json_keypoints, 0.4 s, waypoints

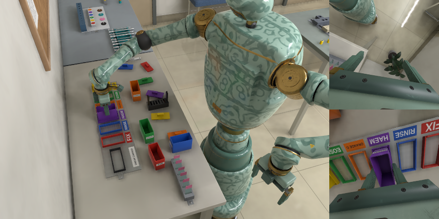R 554 -339 64, 0 0 -100, 25 97 0, 44. L 270 410 178, 1 -1 -100, 0 100 -1, 110. Base. Camera 822 631 1039, -37 -60 -71, -85 53 0
{"right": {"points": [554.1, -339.4, 183.5, 546.2, -370.3, 63.5, 562.5, -308.7, 63.5]}, "left": {"points": [269.1, 410.5, 297.9, 269.5, 474.7, 177.5, 270.0, 344.7, 178.3]}, "base": [0.0, 0.0, 0.000]}

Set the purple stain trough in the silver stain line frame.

{"right": {"points": [553.7, -340.0, 183.0, 544.5, -376.7, 63.0, 563.7, -303.5, 63.0]}, "base": [0.0, -0.1, 0.000]}
